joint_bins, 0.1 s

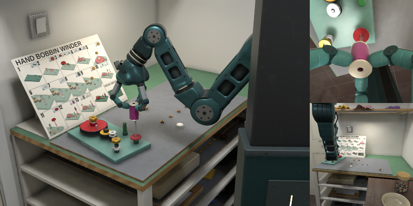R joints -74 27 123 16 -112 167, 165 404 148, 0 0 -100, 14 -99 0, 24, tips 0 -22 135, 17 10 135, -17 10 136. Torso joints 674. Base. Camera -954 266 664, 91 6 -40, 6 -100 -2

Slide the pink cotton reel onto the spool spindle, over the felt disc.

128 130 124 127 126 128 16 128 128 128 129 128 128 128 128 128 128 128 128 128
